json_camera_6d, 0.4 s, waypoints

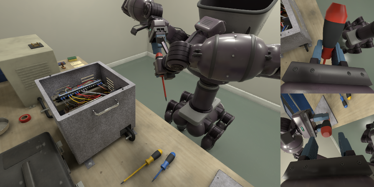R 84 -199 620, 14 98 -12, -17 14 98, 54. L 91 -91 605, -16 14 98, 98 -11 18, 26. Camera 717, 2 -80 -61
{"right": {"position": [0.084, -0.199, 0.620], "rotation": [-0.976, 0.122, -0.183, -0.165, 0.139, 0.976], "gripper": 0.054}, "left": {"position": [0.091, -0.091, 0.605], "rotation": [-0.132, -0.984, 0.120, 0.978, -0.109, 0.180], "gripper": 0.026}}

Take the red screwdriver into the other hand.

{"right": {"position": [0.081, -0.166, 0.615], "rotation": [-0.975, 0.122, -0.183, -0.166, 0.139, 0.976], "gripper": 0.051}, "left": {"position": [0.092, -0.091, 0.605], "rotation": [-0.129, -0.984, 0.121, 0.979, -0.106, 0.176], "gripper": 0.000}}
